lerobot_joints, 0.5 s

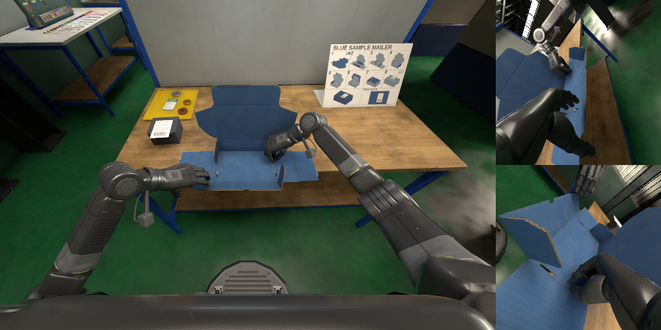R joints 50 23 -43 70 76 -74 -69, 541 -108 869, 15 1 -99, -2 100 1, 0, tips 19 39 125, 27 51 125, 5 51 123, -12 48 121, -27 50 109. L joints 4 36 -7 131 55 -78 -35, 363 185 921, 27 1 -96, -41 90 -10, 88, tips 15 5 124, 21 -98 125, 4 -98 125, -12 -99 122, -28 -97 106. Torso joints 344. Base. Head 0 52. Camera 70 1 1429, 61 0 -79, 0 -100 0
{"right_j1.pos": 49.6, "right_j2.pos": 23.5, "right_j3.pos": -43.4, "right_j4.pos": 69.7, "right_j5.pos": 76.5, "right_j6.pos": -74.5, "right_j7.pos": -68.6, "right_grip.pos": 0, "right_thumb_x.pos": 19.2, "right_thumb_y.pos": 38.9, "right_thumb_z.pos": 124.7, "right_index_x.pos": 27.0, "right_index_y.pos": 51.0, "right_index_z.pos": 125.1, "right_middle_x.pos": 4.9, "right_middle_y.pos": 50.5, "right_middle_z.pos": 122.9, "right_ring_x.pos": -12.0, "right_ring_y.pos": 48.5, "right_ring_z.pos": 121.1, "right_little_x.pos": -26.9, "right_little_y.pos": 49.6, "right_little_z.pos": 108.6, "left_j1.pos": 3.9, "left_j2.pos": 35.7, "left_j3.pos": -6.9, "left_j4.pos": 130.5, "left_j5.pos": 55.5, "left_j6.pos": -77.7, "left_j7.pos": -35.5, "left_grip.pos": 92, "left_thumb_x.pos": 15.1, "left_thumb_y.pos": 4.9, "left_thumb_z.pos": 124.4, "left_index_x.pos": 21.5, "left_index_y.pos": -98.1, "left_index_z.pos": 125.3, "left_middle_x.pos": 4.0, "left_middle_y.pos": -98.3, "left_middle_z.pos": 125.5, "left_ring_x.pos": -12.4, "left_ring_y.pos": -98.7, "left_ring_z.pos": 121.6, "left_little_x.pos": -27.6, "left_little_y.pos": -97.5, "left_little_z.pos": 105.9, "t1.pos": 343.7, "forward.pos": 0.0, "left.pos": 0.0, "turn_left.pos": 0.0, "pan.pos": 0.0, "tilt.pos": 51.6}

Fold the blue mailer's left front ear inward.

{"right_j1.pos": 49.0, "right_j2.pos": 23.2, "right_j3.pos": -44.0, "right_j4.pos": 68.8, "right_j5.pos": 76.2, "right_j6.pos": -74.4, "right_j7.pos": -69.6, "right_grip.pos": 0, "right_thumb_x.pos": 18.3, "right_thumb_y.pos": 69.2, "right_thumb_z.pos": 110.2, "right_index_x.pos": 20.0, "right_index_y.pos": 36.5, "right_index_z.pos": 118.2, "right_middle_x.pos": 4.9, "right_middle_y.pos": 47.2, "right_middle_z.pos": 121.1, "right_ring_x.pos": -11.7, "right_ring_y.pos": 45.4, "right_ring_z.pos": 119.6, "right_little_x.pos": -26.9, "right_little_y.pos": 49.5, "right_little_z.pos": 108.5, "left_j1.pos": -25.6, "left_j2.pos": 31.2, "left_j3.pos": 2.4, "left_j4.pos": 135.4, "left_j5.pos": 47.4, "left_j6.pos": -54.0, "left_j7.pos": -44.4, "left_grip.pos": 92, "left_thumb_x.pos": 15.2, "left_thumb_y.pos": 5.0, "left_thumb_z.pos": 124.0, "left_index_x.pos": 21.7, "left_index_y.pos": -98.2, "left_index_z.pos": 125.6, "left_middle_x.pos": 3.8, "left_middle_y.pos": -99.0, "left_middle_z.pos": 125.2, "left_ring_x.pos": -12.5, "left_ring_y.pos": -98.9, "left_ring_z.pos": 121.6, "left_little_x.pos": -28.1, "left_little_y.pos": -99.5, "left_little_z.pos": 105.6, "t1.pos": 343.1, "forward.pos": 0.1, "left.pos": 0.0, "turn_left.pos": 0.0, "pan.pos": 0.0, "tilt.pos": 51.6}
